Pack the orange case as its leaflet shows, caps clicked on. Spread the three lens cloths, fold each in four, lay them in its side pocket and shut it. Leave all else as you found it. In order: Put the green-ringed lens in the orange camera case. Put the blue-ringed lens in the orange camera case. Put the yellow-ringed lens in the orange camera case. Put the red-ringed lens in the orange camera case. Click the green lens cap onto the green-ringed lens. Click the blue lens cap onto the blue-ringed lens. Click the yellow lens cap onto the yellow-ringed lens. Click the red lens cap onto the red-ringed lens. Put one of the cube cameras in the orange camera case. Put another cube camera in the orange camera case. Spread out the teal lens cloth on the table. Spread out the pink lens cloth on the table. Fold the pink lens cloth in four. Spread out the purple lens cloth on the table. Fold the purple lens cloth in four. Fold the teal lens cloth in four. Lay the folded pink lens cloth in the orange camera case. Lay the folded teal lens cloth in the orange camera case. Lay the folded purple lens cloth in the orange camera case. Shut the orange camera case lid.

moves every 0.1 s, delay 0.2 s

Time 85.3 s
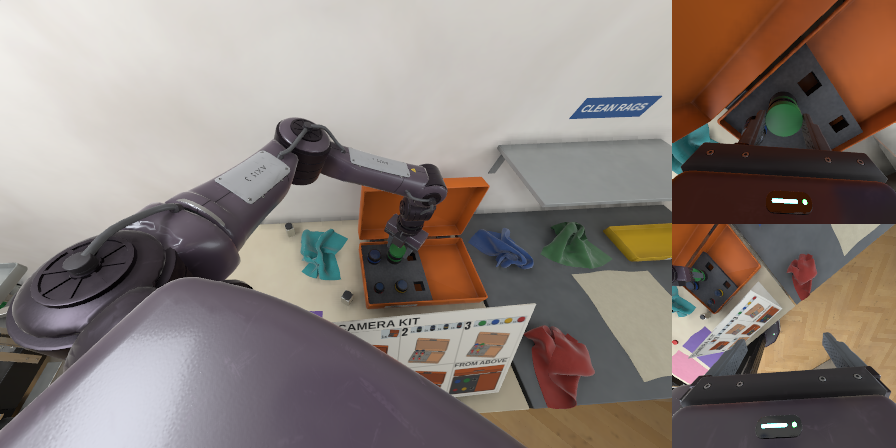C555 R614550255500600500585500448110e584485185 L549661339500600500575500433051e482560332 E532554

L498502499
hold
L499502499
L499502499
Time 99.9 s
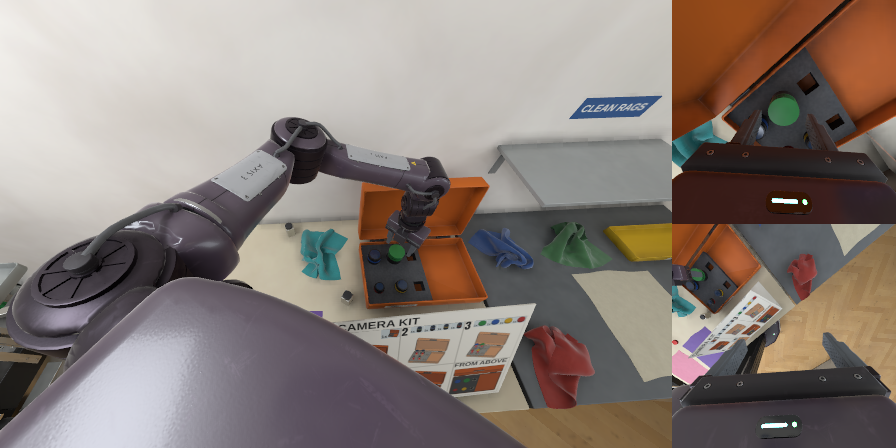C555 R614550255500600500585500448110e584485185 L549656339500600500576500435064e480559333 E532554

hold
L495499499500500500503
L490498497
L483496495
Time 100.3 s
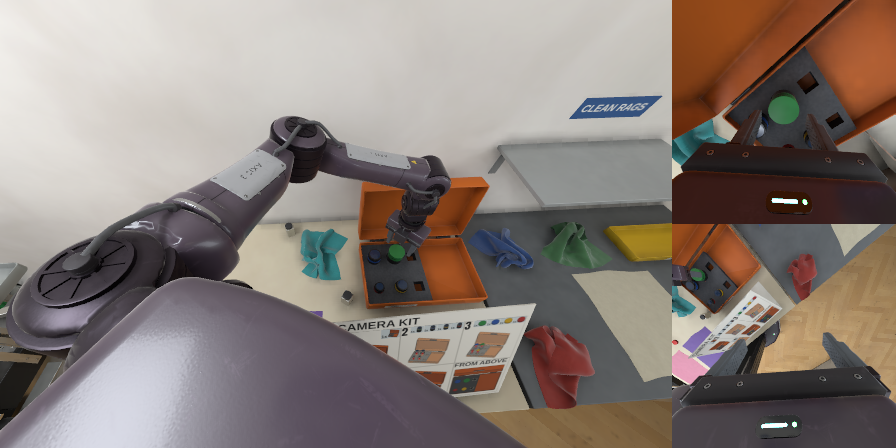C555 R614550255500600500585500448110e584485185 L549656339500600500576500434064e480559333 E532554

L475495493
L466494491e471495509
L460493488500501500500e464491509
L457493489
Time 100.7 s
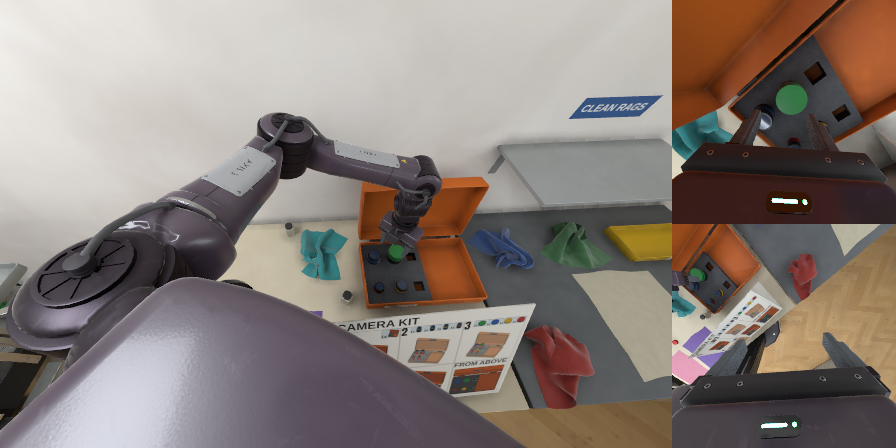C555 R614550255500600500585500448110e584485185 L540654337500600500576500434067e469558337 E532554

L456495491
L457497494
L456500496
L455501498
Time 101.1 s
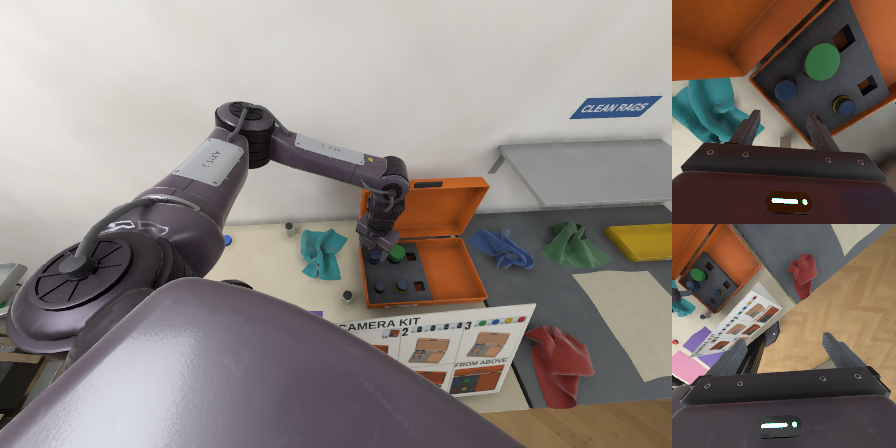C555 R614550255500600500585500448110e584485185 L522652333500600500575500434067e451556339 E532554

L455502499
L455503500
L455503501e461495489
L456503502500499500500e462495486
